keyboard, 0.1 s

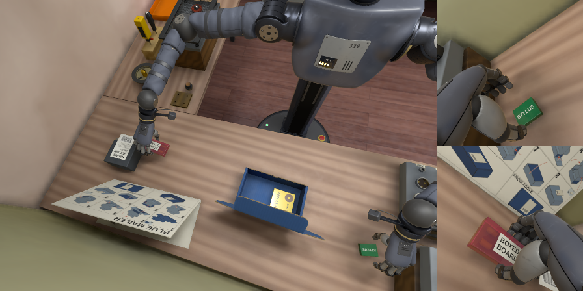R -375 836 372, -10 99 3, -35 0 -94, 51, tips 15 16 125, 21 82 125, 4 82 125, -13 82 121, -27 78 109. L 430 853 -39, 0 100 0, 16 0 99, 66, tips 15 -6 124, 21 -87 125, 4 -87 125, -12 -88 122, -28 -90 109. Base. Camera 929, -10 91 39, 99 11 0

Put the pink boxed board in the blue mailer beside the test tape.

R> r3 x15
